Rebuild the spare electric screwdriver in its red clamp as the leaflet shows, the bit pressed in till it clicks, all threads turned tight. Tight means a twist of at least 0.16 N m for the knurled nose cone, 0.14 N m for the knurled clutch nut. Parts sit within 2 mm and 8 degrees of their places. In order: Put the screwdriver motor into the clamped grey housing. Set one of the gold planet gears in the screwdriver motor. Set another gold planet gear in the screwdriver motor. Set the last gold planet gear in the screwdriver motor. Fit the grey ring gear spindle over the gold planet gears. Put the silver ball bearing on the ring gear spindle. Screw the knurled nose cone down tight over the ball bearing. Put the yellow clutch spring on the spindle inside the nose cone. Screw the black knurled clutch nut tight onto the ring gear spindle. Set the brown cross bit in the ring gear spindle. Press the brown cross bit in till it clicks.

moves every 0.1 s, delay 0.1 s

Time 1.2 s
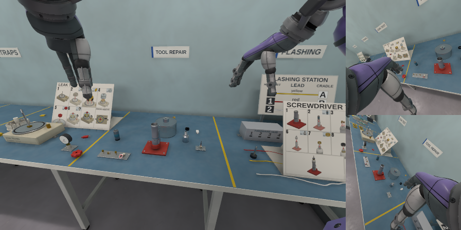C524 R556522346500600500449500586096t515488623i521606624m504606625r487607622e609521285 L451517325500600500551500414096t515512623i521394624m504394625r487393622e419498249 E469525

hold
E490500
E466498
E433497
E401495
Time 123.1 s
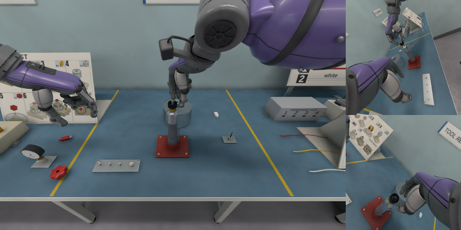C540 R502553330501600500467501594028t513525624i523567625m506568625r490540565e583508285 L441555313499600500412500452032t515486624i515421626m506456574r490460565e376524246 E500540

R479500492i500501500
R477500492t508503500
R484500482t510507500
R499501473t507509499e506493495
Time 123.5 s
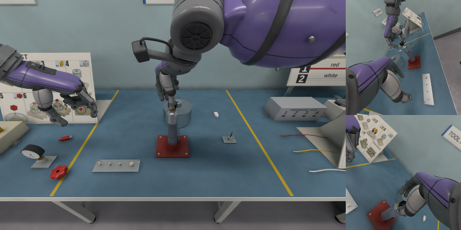C540 R494553325500600500466500594029t516524624i523568625m506568625r490540565e577507288 L441555313499600500412500452032t515486624i515421626m506456574r490460565e376524246 E500540

R515500485t501502500
R522499504t498500500
R516501514
R507502512m498491498
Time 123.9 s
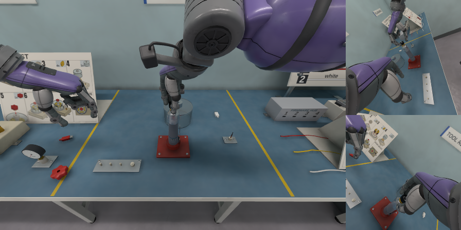C540 R500553324500600500466500594030t516526624i524569625m507572626r490540565e583507285 L441555313499600500412500452032t515486624i515421626m506456574r490460565e376524246 E500540

R501501506t499499500m499493498
R499500502m500498500
Rm500501500
hold
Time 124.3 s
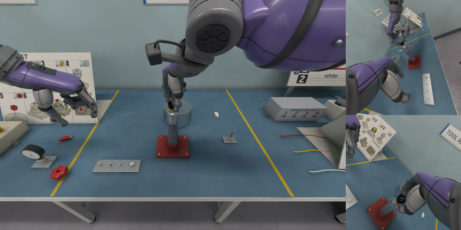C540 R500553326500600500467500594028t515525624i523568625m506567625r490540565e582507286 L441555313499600500412500452032t515486624i515421626m506456574r490460565e376524246 E500540

R500500501
R498500506
R495500510
R487500507
R481500500t501504500
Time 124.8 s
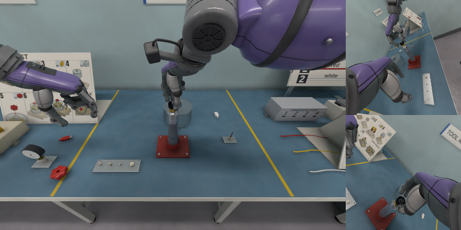C540 R498553328500600500467500594034t514520625i523568625m506568625r490540565e579508287 L441555313499600500412500452032t515486624i515421626m506456574r490460565e376524246 E500540

R487501484t502508499e492493501
R501500473t501508499
R515500484t500502500
R523500504t500499500
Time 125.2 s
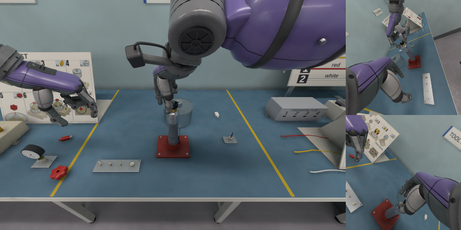C540 R495553322500600500467500594027t515526624i523568625m506568625r490540565e578506287 L441555313500600500412500452032t515486624i515421626m506456574r490460565e376524246 E500540

R531501511
R532501510m499490498
R514501516
R491500523i499492499m500499500e486498508
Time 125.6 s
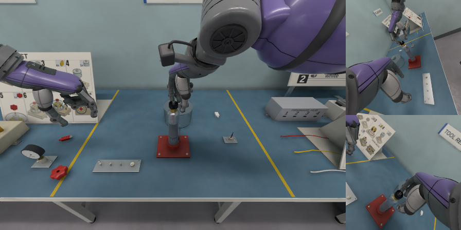C540 R506553325500600500467500594029t515525624i524571626m506567625r490540565e587509283 L440555313499600500412500452032t515486624i515421626m506456574r490460565e376524246 E500540

R479501514i500498500
R479501498m500502500
R479500492i500501500
R476499492t507503500m500501500
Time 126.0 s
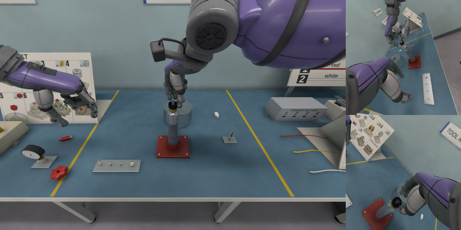C540 R500553330501600500467501594030t509523624i524568625m506568625r490540565e581508286 L441555313499600500412499452032t515486624i515421626m506456574r490460565e376524246 E500540

R484500482t509508500
R499501473t506509499
R516500485t501502500e517497491
R525499504t499499500
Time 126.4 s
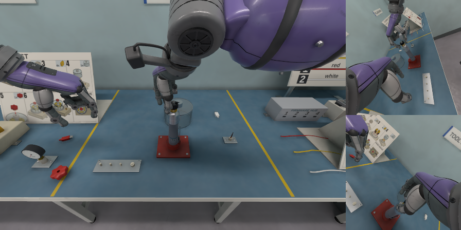C540 R495553321500600500466500594027t517527624i524568625m506570625r490540565e580506286 L441555313500600500412500452032t515486624i515421626m506456574r490460565e376524246 E500540

R531501511t498499500m499496499
R531502509m498490498
R514501516i498493499
R492500524i499491499m500499500
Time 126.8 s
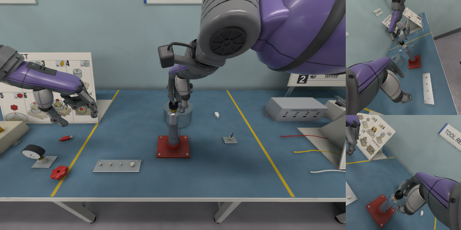C540 R506553325500600500467500594029t515526624i524572626m506568625r490540565e587509283 L440555313499600500412500452032t515486624i515421626m506456574r490460565e376524246 E500540

R480501514i500498499
R479501497i500501500
R478499492i500501500m500501500e482494507
R476499492t507502500e481492506
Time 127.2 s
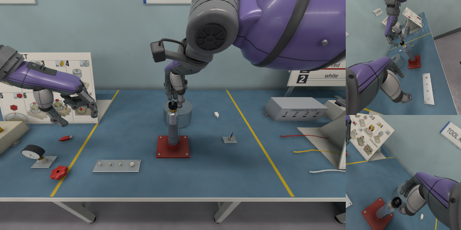C540 R499554329501600500467501594032t508521624i524568625m506568625r490540565e579508287 L440555313499600500412499452032t515486624i515421626m506456574r490460565e376524246 E500540

R484500482t510507500e493493501
R499501473t507509500e505495496
R516500486t501502500e516499492
R525500504t498500500
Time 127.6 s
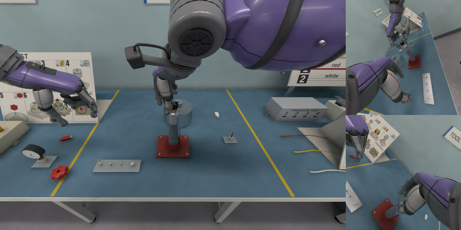C540 R495554322500600500467500594028t517526624i524568625m506569625r490540565e578506287 L441555313500600500412500452032t515486624i515421626m506456574r490460565e376524246 E500540

R531501511m499496499
R530501509m498490498
R514501516m499493498
R492501524i498491499m500499500
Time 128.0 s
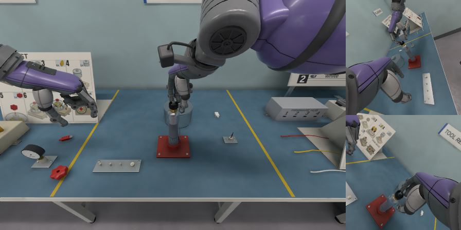C540 R505553324500600500466500594031t515526624i525575626m506569625r490540565e587508283 L441555313500600500412500452032t515486624i515421626m506456574r490460565e376524246 E500540

R480501514i500497500
R481501496i500500501
R491499487i500501500e496493500
R498500486t507502500
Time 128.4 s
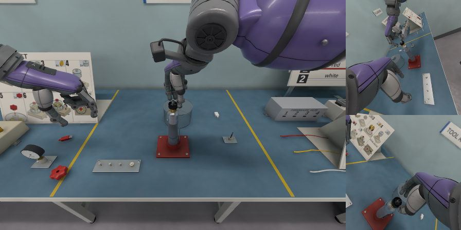C540 R500554328501600500467500594030t509523624i524568626m506568625r490540565e581508286 L440555313499600500412499452032t515486624i515421626m506456574r490460565e376524246 E500540

R500500492t506503500
Rt502501500
R501500500t499500500
hold
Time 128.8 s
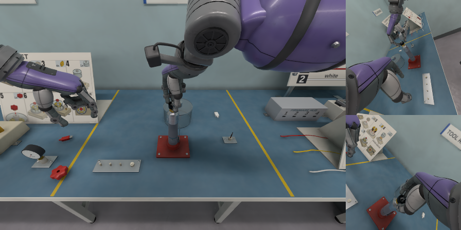C540 R500554326500600500467500594028t516525624i523568625m506568625r490540565e582507286 L441555313499600500412500452032t515486624i515421626m506456574r490460565e376524246 E500540

R500500501t499500500
R498500505
R495499509
R487499507
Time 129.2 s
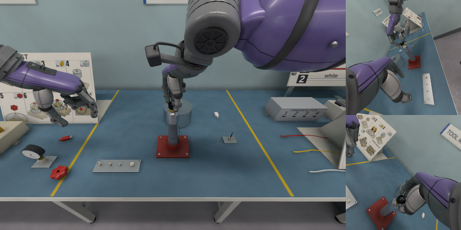C540 R499554327500600500467500594029t515524625i523568625m506568625r490540565e581508286 L441555313499600500412500452032t515486624i515421626m506456574r490460565e376524246 E500540

R481500500
R487501484t502508499
R500501473t501507499
R515499485t500502500e515498492
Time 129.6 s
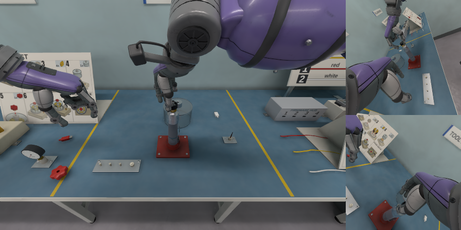C540 R494554323500600500467500594028t515525624i523568625m506568625r490540565e578507287 L441555313499600500412500452032t515486624i515421626m506456574r490460565e376524246 E500540

R521499504t500499500e519501491
R517501514
R507502512m498491497
R500501507m499493498
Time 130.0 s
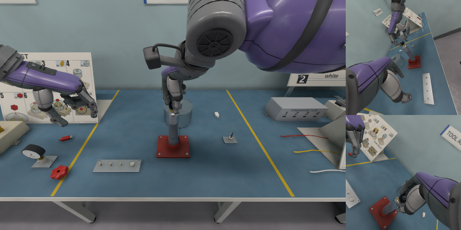C540 R500553324500600500466500594030t515526624i524569625m507573626r490540565e583507285 L441555313500600500412500452032t515486624i515421626m506456574r490460565e376524246 E500540

Ri500499500m500498499
Rm500501500
Rm500502501
Rt500502500i500498500m500499501
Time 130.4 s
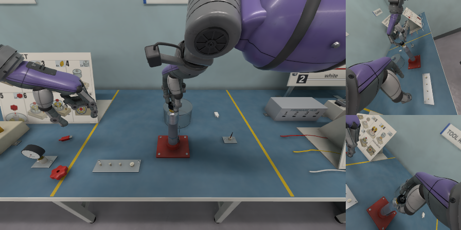C540 R500554326500600500467500594028t515525624i524568625m506568625r490540565e582508286 L441555313499600500412500452032t515486624i515421626m506456574r490460565e376524246 E500540

R500500500500502500500t500504500i500495500m500496500
R500500500500504500500t500504500m500495500
R500500500500505500500t500504500i500495500m500495500
R500500500500507500500t500499500i500499500m501500500
R500500500500511500500t501510497i499494498m500495497r500500499
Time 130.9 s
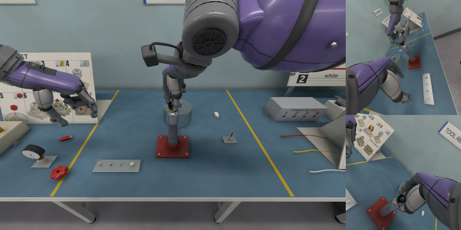C540 R500554326500600500473500596021t515528624i524564626m506564626r490540565e581507286 L441555313499600500412500452032t515486624i515421626m506456574r490460565e376524246 E500540

R500501499500515500500t502522493i498489496m500490495r500500497
R500500499500516500500t503528489i498486495m499486494
R500500500500516500500r500500497e486490502
R500500500500516500500i497485495m499486494r500500497
